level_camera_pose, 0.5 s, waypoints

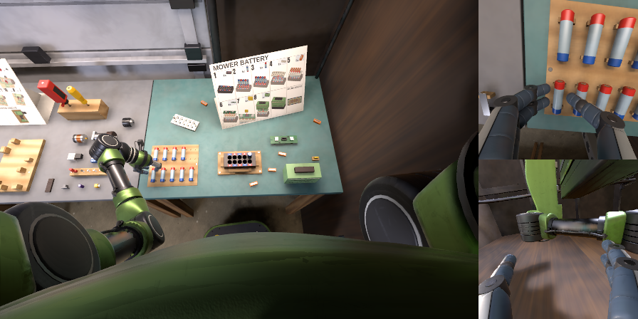R 229 519 -60, 3 -99 -13, 9 13 -99, 126, tips 0 -75 146, 12 74 147, -12 74 147. L -382 889 308, 0 100 0, 100 0 4, 24, tips 0 21 145, 12 -20 146, -12 -20 147. Base. Head -7 68. Camera 1794, 0 93 37, 100 0 0
R557630235503401487509513401126t500500500i500500500m500500500 L405722327500600500600500504024t500500500i500500500m500500500 B500500500 E500500

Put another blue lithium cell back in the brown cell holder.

L405728328501600500600500503024i500501500
